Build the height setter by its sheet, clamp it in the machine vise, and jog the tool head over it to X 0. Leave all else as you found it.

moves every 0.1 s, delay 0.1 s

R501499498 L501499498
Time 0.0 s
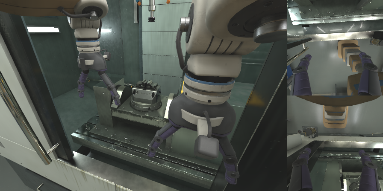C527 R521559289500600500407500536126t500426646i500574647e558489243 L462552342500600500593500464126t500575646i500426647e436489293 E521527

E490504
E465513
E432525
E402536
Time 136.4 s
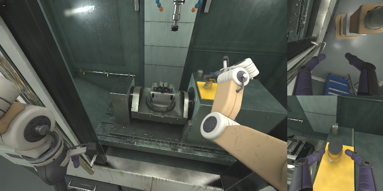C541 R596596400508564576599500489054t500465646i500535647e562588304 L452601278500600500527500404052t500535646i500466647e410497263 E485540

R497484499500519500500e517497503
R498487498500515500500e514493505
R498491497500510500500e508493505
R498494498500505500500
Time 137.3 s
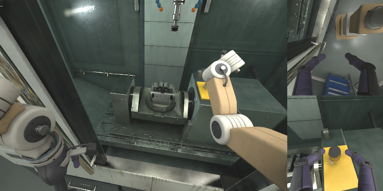C541 R596592400526564572594500466054t500465646i500535647e568586306 L452601278500600500527500404052t500535646i500466647e410497263 E485540

Rt500505500i500495500
Rt500505500i500494500
Rt500505500i500494500
Rt500505500i500494500
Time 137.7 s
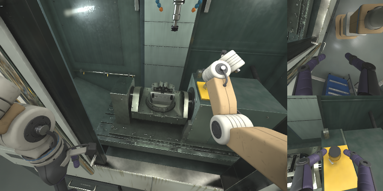C541 R596592400526564572594500466039t500472646i500527647e568586306 L452601278500600500527500404052t500535646i500466647e410497263 E485540

Rt500505500i500494500
Rt500505500i500494500
Rt500505500i500494500
Rt500501500i500498499
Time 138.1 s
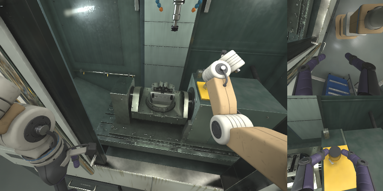C541 R595592400526564572594500466029t500477646i500523647e568586306 L452601278500600500527500404052t500535646i500466647e410497263 E485540

Rt500508497i500487495
Rt500516494i500475490
Rt500522491i500468485
hold
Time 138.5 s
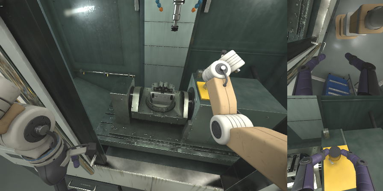C541 R596592400526564572594500466026t500478646i500520646e568586306 L452601278500600500527500404052t500535646i500466647e410497263 E485540

R499497498t500522491
R499495498
R499493498
R499492497
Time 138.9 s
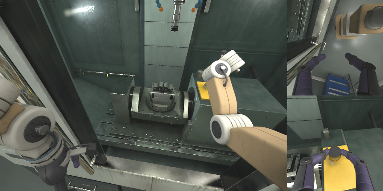C541 R595591400526564572594500466025t500479645i500520646e568585306 L452601278500600500527500404052t500535646i500466647e410497263 E485540

R499492497
hold
hold
hold
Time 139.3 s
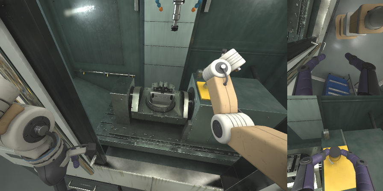C541 R595590400526564572594500466025t500479645i500520646e568585306 L452601278500600500527500404052t500535646i500466647e410497262 E485540

hold
hold
R499498497
R499500497
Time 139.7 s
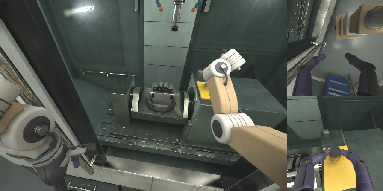C541 R595590400526564572594500466025t500479645i500520646e568585306 L452601278500600500527500404052t500535646i500466647e410497262 E485540

R499501497
R499500498
hold
hold
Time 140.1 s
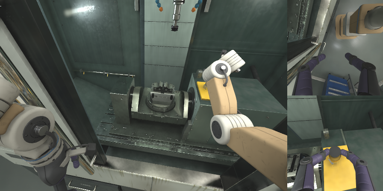C541 R596592400526564572594500466025t500479645i500520646e568586306 L452601278500600500527500404052t500535646i500466647e410497263 E485540

Rt500516494i500476490
Rt500505498i500491497
Rt500499500i500501500
Rt500497500i500503500
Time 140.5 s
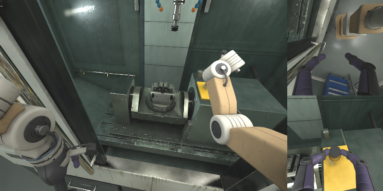C541 R596592400526564572594500466026t500478646i500521646e568586306 L452601278500600500527500404052t500535646i500466647e410497263 E485540

Rt500496500i500505500
Rt500485500i500515500
hold
Rt500491500i500510500
